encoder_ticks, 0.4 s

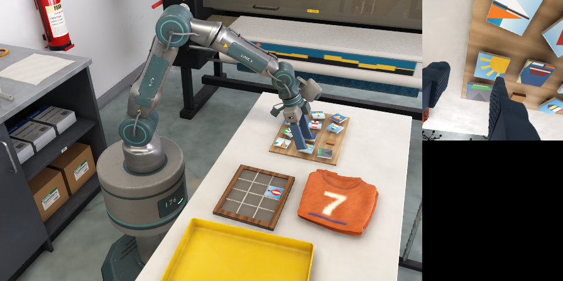R joints -32 19 103 -1 36 19, 543 318 69, 33 19 -92, -27 96 10, 55. Torso joints 17. Base. Camera 1067 -803 915, -53 62 -58, 78 63 -4
1683,2260,3223,2033,2452,2260,55,17,0,0,2048

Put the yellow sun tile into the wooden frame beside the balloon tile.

1661,2280,3209,2027,2444,2285,55,17,0,0,2048
